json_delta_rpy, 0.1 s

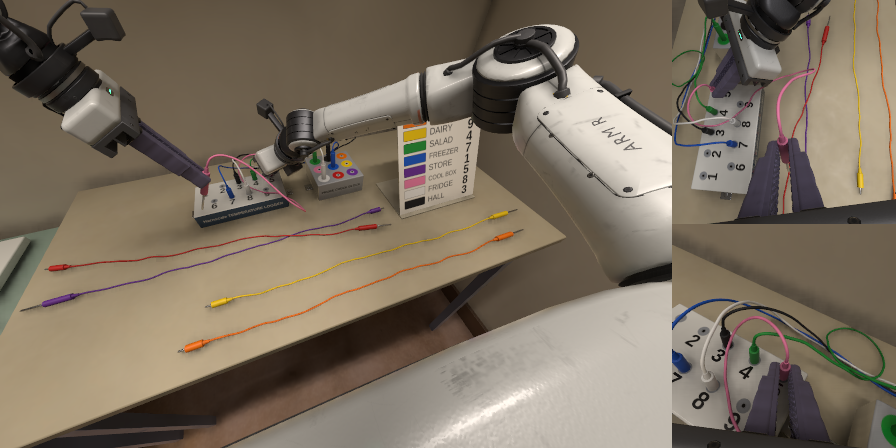R 698 -31 916, 65 28 -70, 40 -92 0, 12. L 538 94 1046, 9 -41 -91, -98 -21 0, 12. Base. Camera 143 -26 1304, 61 -22 -76, -34 -94 0

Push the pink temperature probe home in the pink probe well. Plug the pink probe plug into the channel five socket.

{"right": {"position": {"x": -0.9, "y": -0.8, "z": -7.0}, "rotation": {"roll": -0.1, "pitch": -0.2, "yaw": 0.0}, "grip": 0.00}, "left": {"grip": 0.00}}
